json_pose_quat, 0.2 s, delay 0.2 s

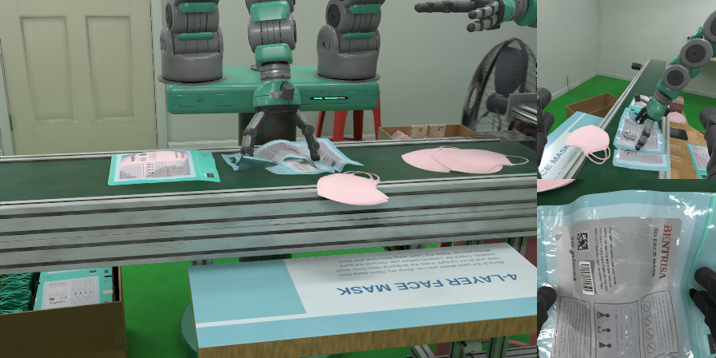R 597 -62 820, 34 4 -94, 19 -98 3, 123, tips 0 -72 145, 12 68 147, -12 69 147. L 577 257 1088, 30 -95 -7, -95 -30 6, 126, tips 0 75 145, 12 -74 147, -12 -74 147. Camera 1744 -261 1219, -92 14 -36, 15 99 2
{"right": {"position": [0.597, -0.062, 0.820], "rotation": [0.001, -0.980, -0.099, -0.172], "gripper": 0.123, "thumb": [0.000, -0.072, 0.145], "index": [0.012, 0.068, 0.147], "middle": [-0.012, 0.069, 0.147]}, "left": {"position": [0.577, 0.257, 1.088], "rotation": [0.420, 0.602, -0.416, 0.538], "gripper": 0.126, "thumb": [0.000, 0.075, 0.145], "index": [0.012, -0.074, 0.147], "middle": [-0.012, -0.074, 0.147]}}

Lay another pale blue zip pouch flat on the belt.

{"right": {"position": [0.599, -0.066, 0.819], "rotation": [-0.001, -0.980, -0.099, -0.172], "gripper": 0.126, "thumb": [0.000, -0.072, 0.146], "index": [0.012, 0.073, 0.147], "middle": [-0.012, 0.074, 0.146]}}
